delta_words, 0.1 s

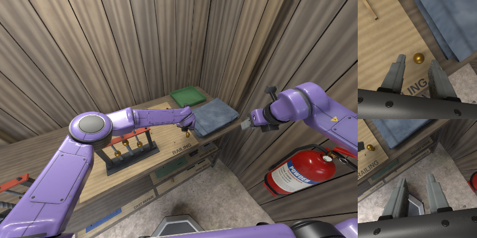R 285 368 318, -4 90 42, 100 0 8, 32. L 48 561 468, 10 90 43, 97 0 -24, 40. Base. Head -5 46. Camera 683, 0 72 70, 100 0 0

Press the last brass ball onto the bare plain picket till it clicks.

R left 1 L right 8 down 31 away 2 cw 2 B500500500
